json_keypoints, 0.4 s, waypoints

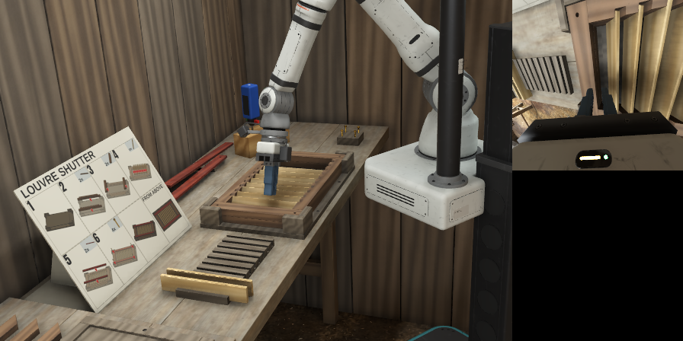R 263 415 86, -20 29 -94, 53 -77 -35, 16. Base. Camera -1087 1289 769, 79 -49 -36, -55 -83 -7
{"arm": {"points": [286.6, 379.7, 198.8, 253.6, 428.4, 92.8, 272.5, 400.9, 80.2]}, "base": [0.0, 0.0, 0.000]}

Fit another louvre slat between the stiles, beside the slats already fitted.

{"arm": {"points": [180.3, 534.0, 200.2, 157.1, 567.1, 85.8, 176.9, 538.1, 79.0]}, "base": [0.0, 0.0, -0.001]}
